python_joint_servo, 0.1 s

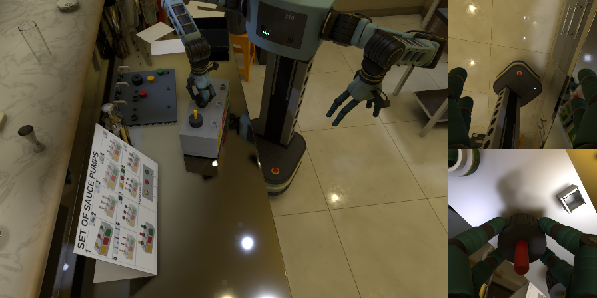R joints 120 38 -124 107 -71 70 164, 451 -151 163, 0 0 -100, 25 97 0, 31, tips 19 -23 130, 19 24 130, -19 23 130, -19 -24 130. L joints 126 72 -100 99 -75 112 -15, 422 380 337, 0 0 -100, 73 -69 0, 112, tips 19 66 131, 19 -66 131, -19 -66 131, -19 66 131. Torso joints 689. Base. Camera 1162 379 1000, -52 -31 -80, -51 86 0
right.servo_j([2.100, 0.662, -2.173, 1.876, -1.236, 1.218, 2.855])
right.gripper.move(0.031)
right.move_thumb(0.019, -0.023, 0.130)
right.move_index(0.019, 0.024, 0.130)
right.move_middle(-0.019, 0.023, 0.130)
right.move_ring(-0.019, -0.024, 0.130)
left.servo_j([2.195, 1.260, -1.745, 1.723, -1.308, 1.958, -0.261])
left.gripper.move(0.112)
left.move_thumb(0.019, 0.066, 0.131)
left.move_index(0.019, -0.066, 0.131)
left.move_middle(-0.019, -0.066, 0.131)
left.move_ring(-0.019, 0.066, 0.131)
torso.move(0.689)
base.move(0.000, 0.000, 0.000)

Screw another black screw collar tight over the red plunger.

right.servo_j([2.084, 0.668, -2.160, 1.875, -1.249, 1.225, 2.711])
right.gripper.move(0.037)
right.move_thumb(0.019, -0.027, 0.130)
right.move_index(0.019, 0.028, 0.130)
right.move_middle(-0.019, 0.027, 0.130)
right.move_ring(-0.019, -0.028, 0.130)
